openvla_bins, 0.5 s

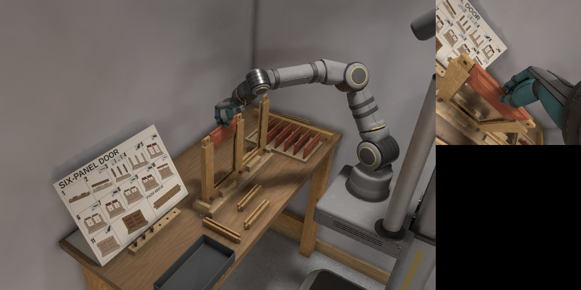R 19 -70 1282, -3 81 59, -83 -35 44, 4, tips 13 31 104, 18 47 105, 3 47 105. Base. Camera 979, 0 -83 -56

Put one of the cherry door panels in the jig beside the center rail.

128 186 168 128 128 128 0 128 128 128 128 128 128 128 128 128 128 128 128
